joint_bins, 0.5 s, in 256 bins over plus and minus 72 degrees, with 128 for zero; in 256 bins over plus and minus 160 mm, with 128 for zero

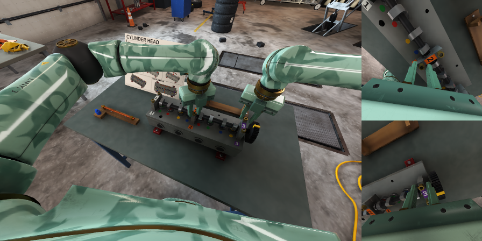R joints 108 44 -106 110 124 -95 118, 449 -197 167, 0 0 -100, -42 -91 0, 24. L joints 96 13 -92 93 124 -107 -39, 447 4 167, 0 0 -100, 44 -90 0, 24. Torso joints 353. Base. Camera 134 11 531, 59 9 -80, 15 -99 0

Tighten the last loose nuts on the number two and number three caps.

114 129 145 128 128 113 24 56 144 126 109 128 133 150 227 56 128 128 128 128
